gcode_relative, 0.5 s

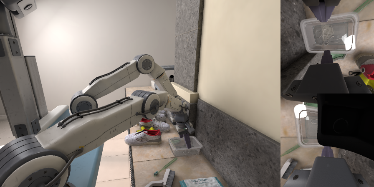R 797 213 77, 27 0 -96, 96 -2 27, 0. L 798 319 77, 21 0 -98, -98 1 -21, 0. Camera 461 -420 579, 11 96 -27, 99 -12 -3

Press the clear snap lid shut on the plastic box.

T1 G91 G1 X-33.1 Y-19.4 Z46.3 A-0.2 B-1.1 C0.5 S0.0
T2 G91 G1 X-19.9 Y9.7 Z62.7 A-2.2 B-1.4 C3.6 S20.7
